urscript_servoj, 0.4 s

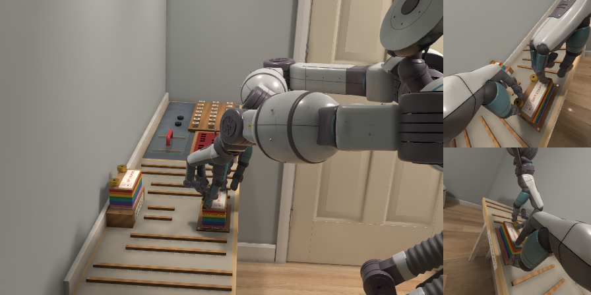R joints 118 38 -87 123 53 -47 43, 643 118 68, 13 25 -96, 55 78 28, 16, tips 22 32 153, 23 84 155, 9 54 93. L joints -18 117 47 120 87 -37 23, 694 232 79, 0 -3 -100, -82 57 -2, 0, tips 8 -44 152, 37 -71 154, 8 -55 97. Torso joints 284. Base. Camera 616 1489 681, 3 -94 -35, -100 -5 4
servoj([2.0629, 0.6606, -1.5192, 2.1487, 0.9203, -0.8132, 0.7497]) # right
rq_move(220) # right
set_thumb([0.022, 0.032, 0.153]) # right
set_index([0.023, 0.084, 0.155]) # right
set_middle([0.009, 0.054, 0.093]) # right
servoj([-0.3109, 2.0490, 0.8241, 2.0860, 1.5119, -0.6539, 0.4013]) # left
rq_move(255) # left
set_thumb([0.008, -0.044, 0.152]) # left
set_index([0.037, -0.071, 0.154]) # left
set_middle([0.008, -0.055, 0.097]) # left
set_torso([0.284])
set_base([0.000, 0.000, 0.0000])

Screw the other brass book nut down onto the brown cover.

servoj([2.0641, 0.6550, -1.5255, 2.1427, 0.9269, -0.8209, 0.7464]) # right
rq_move(223) # right
set_index([0.023, 0.081, 0.155]) # right
servoj([-0.3126, 2.0498, 0.8243, 2.0840, 1.5137, -0.6524, 0.3988]) # left
rq_move(243) # left
set_thumb([0.007, -0.037, 0.152]) # left
set_index([0.037, -0.077, 0.154]) # left
set_middle([0.008, -0.056, 0.096]) # left
set_base([0.000, 0.000, -0.0001])
